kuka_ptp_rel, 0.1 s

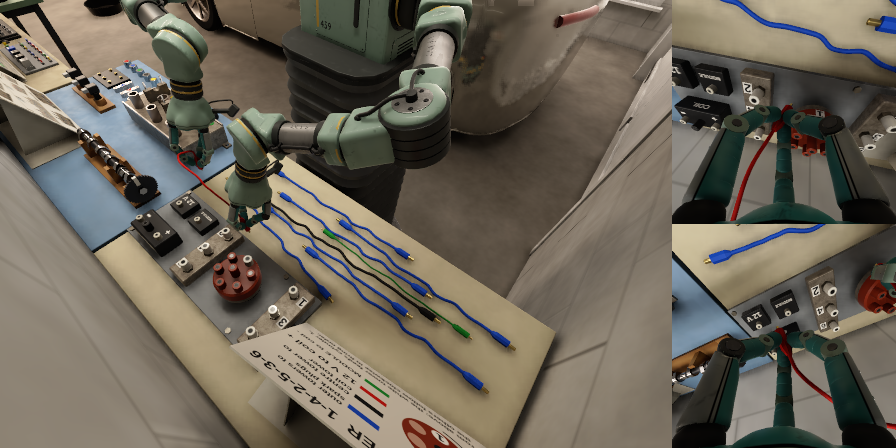R joints 89 27 -96 108 101 -95 75, 519 -78 1025, 25 5 -97, 78 59 23, 7, tips 0 -12 145, 10 7 146, -10 6 146. L joints 86 30 -105 101 92 -73 45, 534 96 953, 22 -15 -96, -59 77 -25, 6, tips 0 7 145, 11 -6 147, -11 -6 146. Torso joints 471. Base. Camera 733 536 1535, -46 -39 -80, -66 75 2

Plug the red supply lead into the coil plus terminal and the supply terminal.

R: PTP_REL {A1 -0.77, A2 0.77, A3 -0.48, A4 2.29, A5 -2.90, A6 0.31, A7 5.18}
R: GRIP(5.7)
L: PTP_REL {A1 -0.44, A2 0.34, A3 -0.01, A4 1.90, A5 -2.48, A6 0.00, A7 4.87}
L: GRIP(9.0)
L: SET_thumb({thumb_x 0.0, thumb_y 1.0, thumb_z 1.0})
